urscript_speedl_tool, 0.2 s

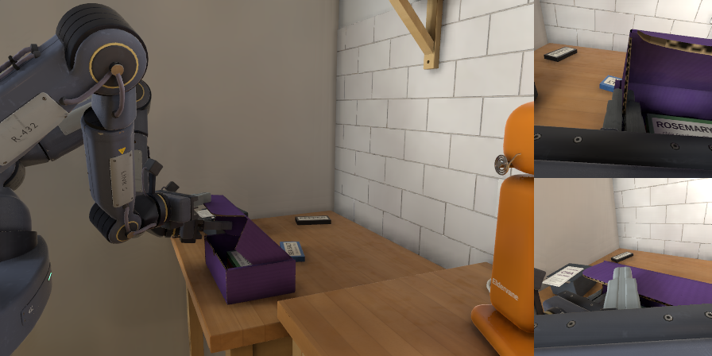R -142 205 859, 58 3 81, 81 0 -58, 0. L -106 302 964, 92 15 35, 36 -2 -93, 2. Base. Camera 403, 0 19 98, 100 1 0

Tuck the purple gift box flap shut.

speedl(in_tool([-0.088, 0.006, 0.012, 0.00, 0.00, 0.00]), a=5) # right
rq_move(255) # right
speedl(in_tool([0.000, 0.000, 0.000, 0.00, 0.00, 0.00]), a=5) # left
rq_move(255) # left
set_base([0.000, 0.000, 0.00])
